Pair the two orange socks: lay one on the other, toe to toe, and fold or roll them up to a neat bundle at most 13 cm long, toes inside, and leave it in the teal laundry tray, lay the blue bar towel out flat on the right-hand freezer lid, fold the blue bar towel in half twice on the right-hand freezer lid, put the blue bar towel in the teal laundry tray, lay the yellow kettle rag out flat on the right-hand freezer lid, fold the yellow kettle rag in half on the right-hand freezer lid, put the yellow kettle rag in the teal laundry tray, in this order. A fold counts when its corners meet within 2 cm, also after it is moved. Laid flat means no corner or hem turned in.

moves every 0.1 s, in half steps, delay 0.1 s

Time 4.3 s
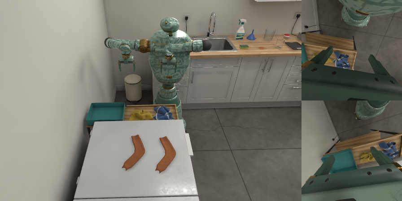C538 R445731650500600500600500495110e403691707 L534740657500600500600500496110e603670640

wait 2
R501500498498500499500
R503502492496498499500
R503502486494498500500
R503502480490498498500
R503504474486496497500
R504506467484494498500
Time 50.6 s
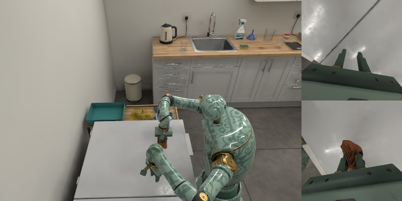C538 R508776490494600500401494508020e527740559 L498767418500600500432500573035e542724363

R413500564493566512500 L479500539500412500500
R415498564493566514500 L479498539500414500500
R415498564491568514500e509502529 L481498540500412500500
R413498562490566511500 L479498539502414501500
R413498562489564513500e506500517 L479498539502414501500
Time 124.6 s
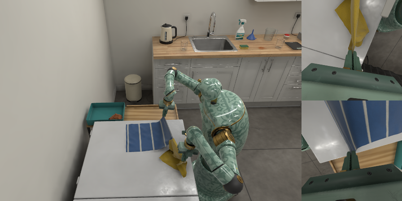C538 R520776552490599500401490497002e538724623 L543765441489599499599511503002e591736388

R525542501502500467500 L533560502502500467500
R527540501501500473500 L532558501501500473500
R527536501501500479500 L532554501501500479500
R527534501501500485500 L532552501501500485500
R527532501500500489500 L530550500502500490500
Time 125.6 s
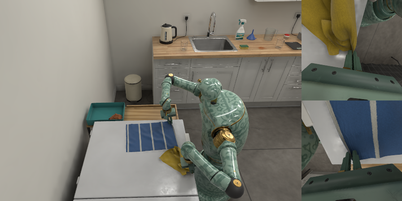C538 R534793552523597500403523497013e535737623 L559793441523597501597477503013e595744387

R511498500500500494500 L511498500500500494500
R511496500500500494503 L511496500500500494504
R517490500501500492500 L515488501501500492500
R523478502500500487506 L521478501500502487506
R511458500500500487500 L510458502500500487500
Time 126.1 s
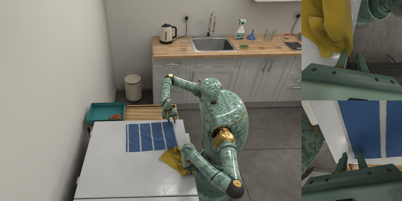C538 R538792552530595501405530497034e535737623 L563792441530595501595470503035e595744387

R487440500 L489440500500500494500
R460434498500500500500 L462434499500500500500e466466507
R437444498501500503500e502470490 L439444497e455458511
R422456497500500504500e495464473 L422454497500500504500
R417468495500500504503e493466468 L416466497e446466521
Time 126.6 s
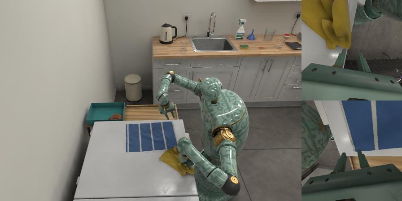C538 R529777552533594501406533498034e535728619 L554777441533594501594467503035e585736389

R434474495 L435474497499500504500
R464484500 L466482500499500504500
R489494500 L489492500
hold
R500500500
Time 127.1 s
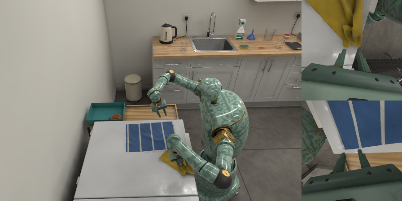C538 R517773551531595501405531498037e534724615 L542773440531595501595469503035e579731392

hold
hold
hold
R507508498499500508488 L492498546500500506491
R514516497499500515477 L481496591499502515480
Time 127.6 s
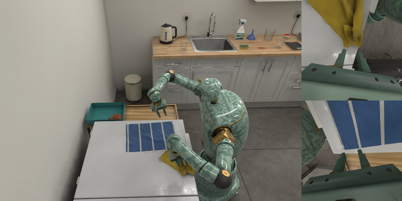C538 R517773551531595501405531498032e534724615 L542773441530595501595470503035e577731393

R518518498500502517500 L478496611500502517500
R516518497500502517493 L476498613500500517492
R517518495500502517500 L476502611500500517500
R517518495498502516495 L476508611502502518495
R517516495498500516500 L475518610502502518500
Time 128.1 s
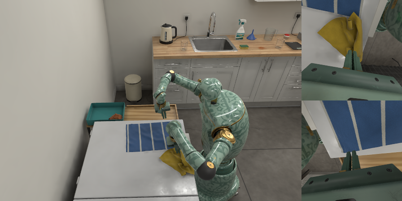C538 R521779550515599501401515499000e535727619 L536773470516599499599484502000e555727407

R517516495500500517500 L472526605502500518500
R517516495500502517500 L472534599500500517500
R514514497499502515500 L475536587501502515500
R510510497498500510500 L484526560502502511500
R505504498 L492512529
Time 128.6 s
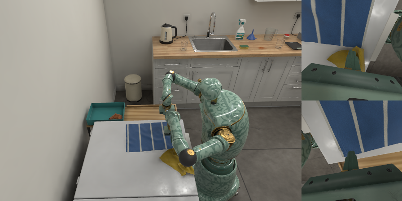C538 R525783549501600500400501500000e535728620 L530781495502600499600498500000e539729425

hold
L501500503
hold
R502500501
hold
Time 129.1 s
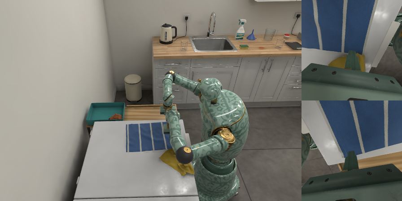C538 R525783549500600500400500500000e535728620 L529782498500600500600500500000e539729425

hold
R502518501 L500528500
R502536501 L500554500
R500544500 L500560500
R501542498 L502548501
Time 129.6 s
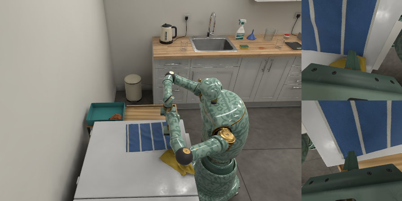C538 R525788549500600500400500500000e535732620 L529789498501600500600499500000e538734425

R503536499 L503536499
R504528500 L503528499
R513516499 L510516497
R527506495 L517506494
R534506493 L520506492
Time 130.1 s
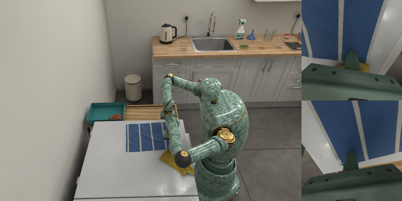C538 R527795548500600500400500500000e534735620 L531796497500600500600500500000e538737425

R534500493 L520502492
R523476496 L513476494
R503450499500500500510 L501450496500500500510
R473446503500500500508 L475446499500500500508
R445462505501500498506 L447462500500500500511
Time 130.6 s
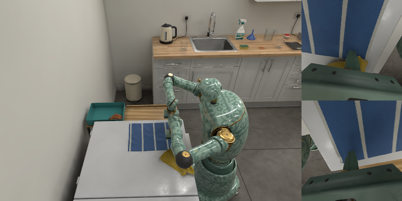C538 R531789547499600500400499499008e534731619 L532790496500600500600500500010e539733423

R419480506 L421478501
R406490506499498497517 L406488500501498498517
R404492507 L404492499
R401492508499500502509 L403492498500498500517
R401494508499500502500 L403492498
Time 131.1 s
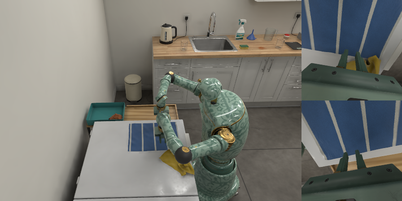C538 R509784549502600500400502499032e534728616 L510785496502600500600498501032e536730429

R401494508500498500506 L403492498500500500506
R403494509 L403494498500500500500
R401492508 L401494498
R402494507 L403494498499498502500
R402494507 L404492499
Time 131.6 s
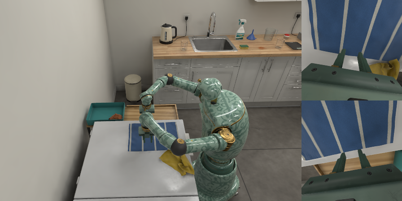C538 R482783552503600500400503498038e529727604 L484784496503600500600497501038e531729444

R405494508500498500500 L407494498500498500500
R414494507 L415494499
R444496503 L444496501
R474496501 L474498501
R492498499
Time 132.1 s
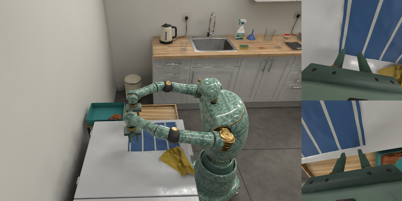C538 R463782554504600500400504497038e527730584 L464783496504600500600496503038e528731465

hold
hold
hold
hold
B502501500
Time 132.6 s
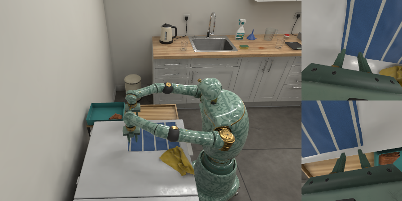C538 R462782554503600500400503497038e526731583 L464783496503600500600497503038e528731465

B505502501
B509503502
B512504502
B513505502
B511505501
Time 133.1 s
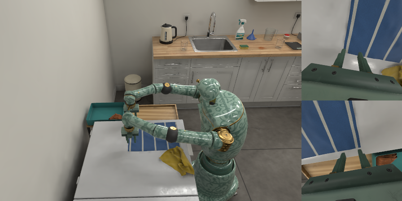C538 R458782552503600500400503497038e521731581 L460783493503600500600497503038e523731462

B509504501
B507503501
hold
R502498501
hold
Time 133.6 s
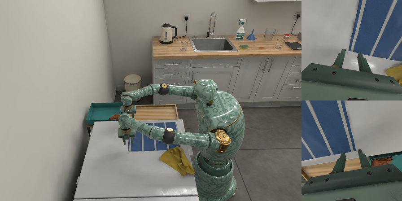C538 R454782550503600500400503496038e518731579 L456783491503600500600497504038e520731461

hold
hold
R500522500 L503522499500498500500
R501544498500498500500 L504544500
R499554497500496500500 L504554500500498500500
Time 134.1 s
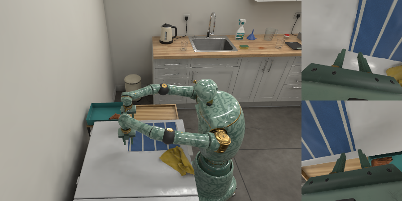C538 R454785550503600500400503496038e518733580 L457786491503600500600497504038e520733459

R498550499 L504550501500498500500
R500542500 L504542501
R503532499 L503532499
R503518499 L503518499
hold
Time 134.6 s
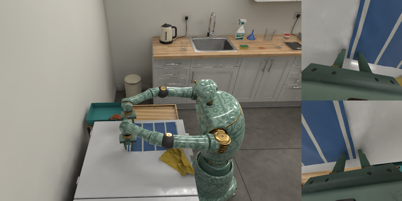C538 R454795549503600500400503495038e517738581 L457797491503600500600497505038e520738457

R500508500
hold
hold
R502508501500500500493 L502508501500498500493
R506508500500500500485 L504508501500498500485
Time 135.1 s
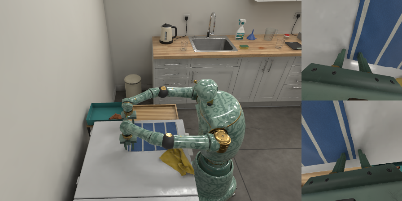C538 R454795549503600500400503495038e517738581 L457797491503600500600497505038e520738457

R508508501 L506508500
R506510500501500498490 L506508500500502500490
R508510501501500498490 L506508500500502500490
R506510500500500500495 L504508500500500500496
R508510501 L508508501
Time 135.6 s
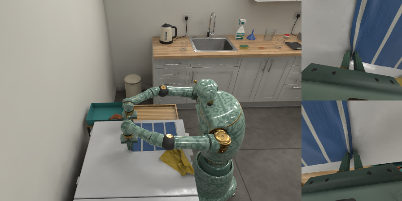C538 R456795549503600500400503495008e517737584 L459797491503600500600497505007e520738454

R508510501 L508508501500500500495
R508510501 L508508501
R506510500 L506508500
R504508501 L504508500
R504506501 L504504500501500498500
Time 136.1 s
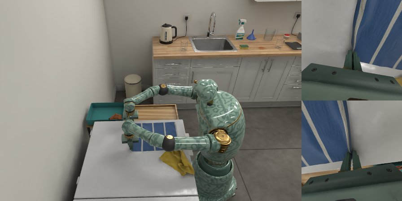C538 R457795549502600500400502495008e518737587 L461797492502600500600498506002e520737452

R506494502 L506492500
R508480501 L508478501
R510466502500500500495 L510466502
R513464500 L513464500
R508478501 L507480498
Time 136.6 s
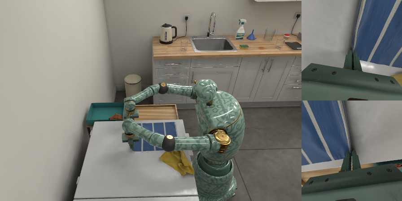C538 R459791550503600500400503495002e518733589 L462792492503600500600497506003e521733450

L503494499
hold
hold
L502498501
hold
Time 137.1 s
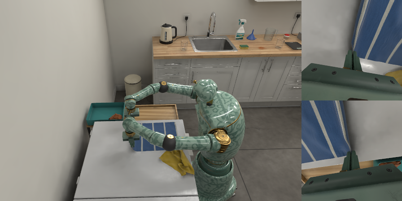C538 R459789550503600500400503495002e518732589 L463790491503600500600497506003e521733450

hold
hold
R525470501500500504500 L525470501500500506500
R551442502498500510500 L551442500500500511500
R568430501499500515500 L568430500500500513500
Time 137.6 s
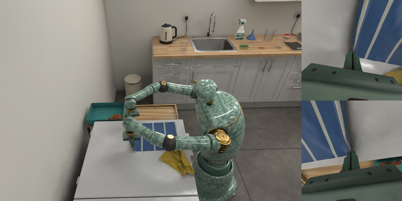C538 R462785550500600500400501495002e520728596 L466787492500600500600500506003e523729443

R572440501500500513500 L575440500498500512500
R578458503498500510500 L577458499498500512500
R584472503498500510500 L584474499498500510500
R589494503500500511500 L587496500498500510500
R587514502500500511500 L585514499498500510500
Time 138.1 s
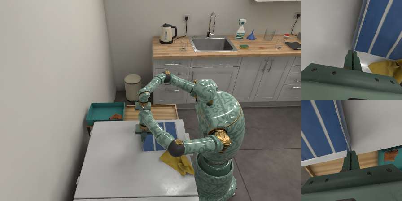C538 R482774550488599499401488495002e528721613 L486775491489599499599512506003e530722428

R578530501499500508500 L577532499499500508500
R568540501499500508500 L568542500499500508500
R557544502500500506500 L555546501500500506500e504528478
R546544502499500504500 L545544499500500506500e501528485
R529530502499500504500 L530528500e500522489
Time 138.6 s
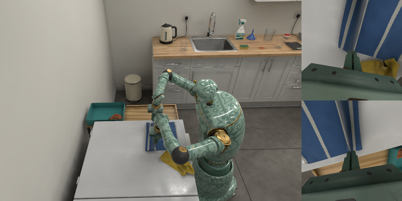C538 R500783550480598499402480495002e530726620 L503784491481598499598519505003e533728421

R516514502 L515514499e500512494
L507504498e500502500
hold
hold
L500500500
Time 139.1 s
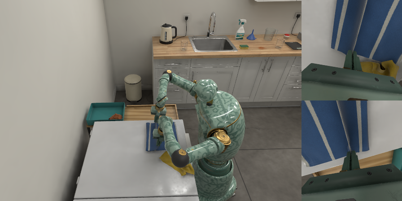C538 R503786550479598498402479495002e530727621 L507787491479598499598521505003e533729420

hold
B498500500
B496500500
B493500500
B492500500
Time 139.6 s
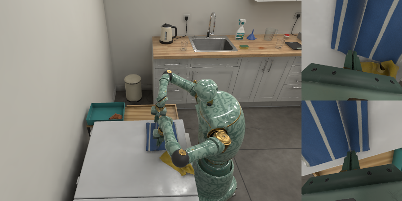C538 R504786550479598498402479495002e532727621 L507787491480598499598520505003e534729421

B492499500
B494499500
hold
R500500500
B499500500
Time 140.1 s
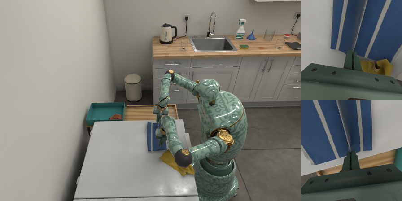C538 R507786550479598498402479495002e534727621 L511787492479598499598521505003e537729421

hold
hold
B499500500
B498500500
B497500500
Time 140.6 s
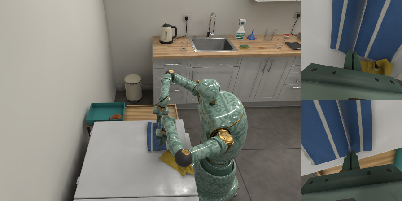C538 R507786550479598498402479495002e535727621 L511788491480598499598520505003e537729421

B497500500
B497500500
B497500500
B496500500
B496500500
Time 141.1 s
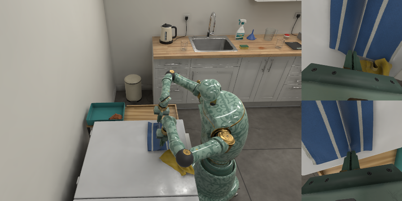C538 R509786550479598498402479495002e536727621 L513787492480598499598520505003e539729421

B496500500
B496500500
B495500500
B495500500
B495500500
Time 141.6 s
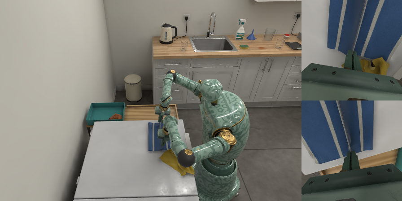C538 R511786550479598498402479495002e539727622 L515787492480598499598520505003e541729421

B495499500
B495499500
B495500500
B495500500
B494500500
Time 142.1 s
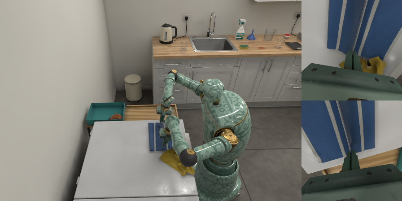C538 R514786551479598498402479495002e542727622 L518787492480598499598520505003e544729421

B494500500
B494500500
B495500500
B495500500
B495499500
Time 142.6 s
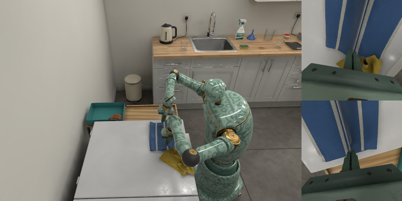C538 R517786551479598498402479495002e545727622 L521787492480598499598521505003e547729421

B494499500
B494500500
B495500500
B495500500
B495500500
